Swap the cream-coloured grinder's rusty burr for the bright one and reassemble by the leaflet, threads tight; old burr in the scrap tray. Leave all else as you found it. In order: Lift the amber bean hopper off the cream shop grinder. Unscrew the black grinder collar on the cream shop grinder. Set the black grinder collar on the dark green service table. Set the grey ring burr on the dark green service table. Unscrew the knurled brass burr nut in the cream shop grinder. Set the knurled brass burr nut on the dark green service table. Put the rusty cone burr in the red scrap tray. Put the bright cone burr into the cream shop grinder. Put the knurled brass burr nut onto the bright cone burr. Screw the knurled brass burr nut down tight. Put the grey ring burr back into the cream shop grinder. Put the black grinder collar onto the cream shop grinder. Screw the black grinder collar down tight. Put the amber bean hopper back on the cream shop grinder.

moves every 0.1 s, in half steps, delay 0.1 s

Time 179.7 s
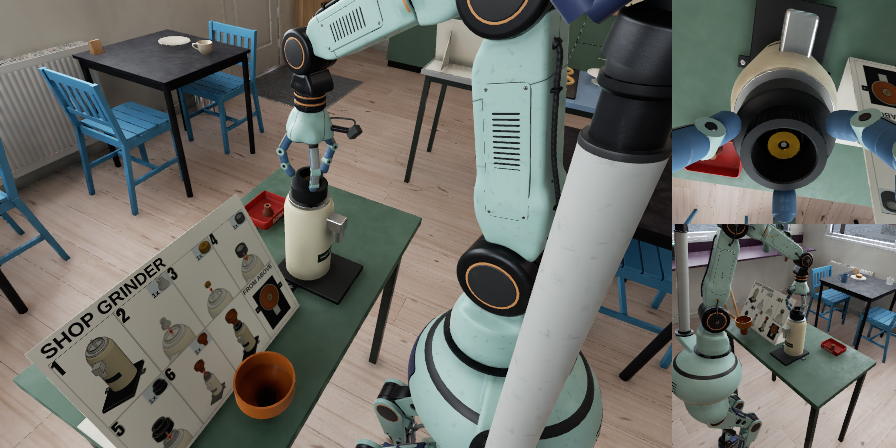C541 R491617424500600500435500424064t500460646i535520646m465520647e549518370

R500500500499388498500
R500500500499394498500
R500500500498434501500
hold
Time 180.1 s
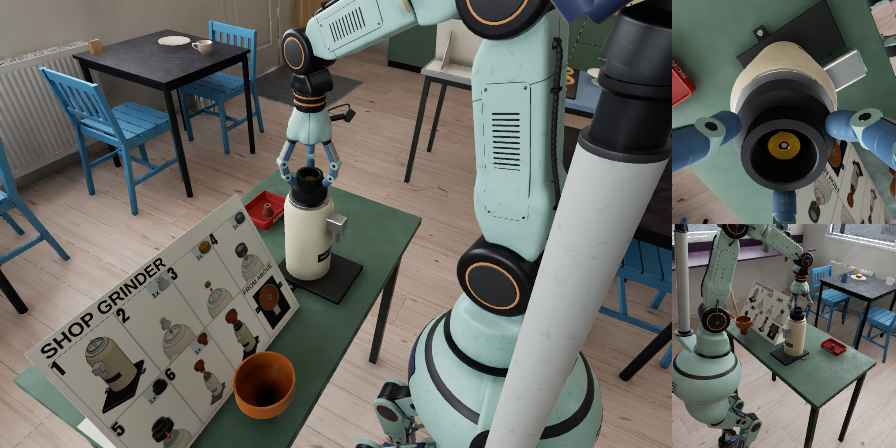C541 R491617424500600500508500400064t500460646i535520646m465520647e548518371

R500500500500498500500
hold
R500500500500498500500t500505500i495498500m505497500
R500500500500484500500t500503500i495498499m505497499
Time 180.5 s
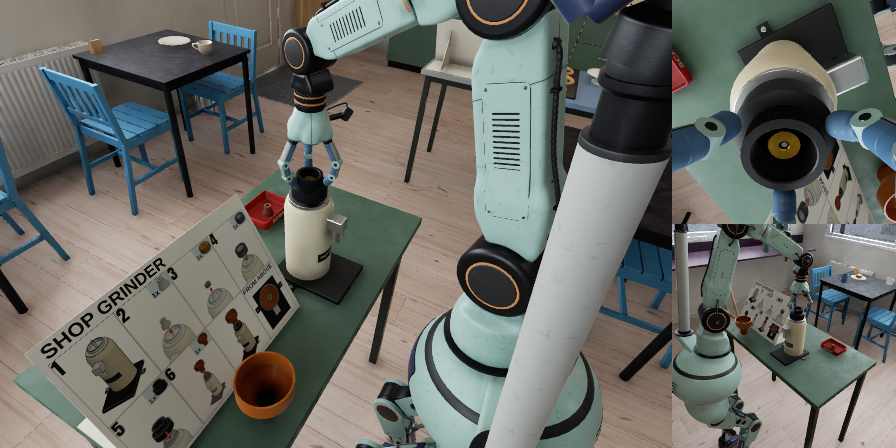C541 R491617424500600500512500401064t500460646i535519646m466520647e548518371

R500500500500472500500t500517496i478488493m521487493
R500500500500478500500t500504500i496498500m504497500
Ri498498500m502499500
R498500501500500500500t500517494i478486490m523488490
